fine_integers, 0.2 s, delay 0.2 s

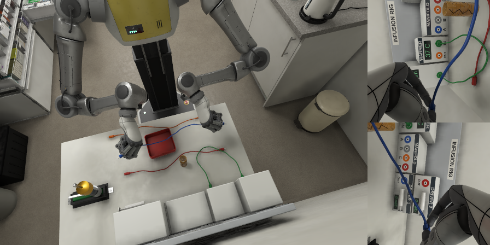R 587 -201 1092, 40 -71 -58, 88 48 2, 1, tips 18 38 122, 19 62 124, 7 49 69, -11 46 61. L 544 212 1035, 30 76 -58, -94 34 -4, 3, tips 17 -33 122, 19 -56 124, 7 -49 68, -11 -46 61. Base. Camera 870 1 1811, -44 7 -90, 25 97 -5
58677,-20107,109162,11543,19312,-5739,97,1758,3795,12229,1886,6172,12358,682,4852,6853,-1066,4595,6096,54426,21226,103533,-13162,18454,6305,307,1685,-3336,12210,1945,-5647,12414,733,-4878,6827,-1084,-4624,6116,0,0,0

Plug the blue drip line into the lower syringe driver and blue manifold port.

59181,-18983,109592,9054,20508,-5075,0,1759,4402,12026,1987,5675,12162,682,4852,6753,-1068,4591,6104,55851,18467,106314,-10062,20014,4896,0,1884,-4237,12023,2144,-4748,11915,730,-4886,6851,-1085,-4624,6087,7,-1,0
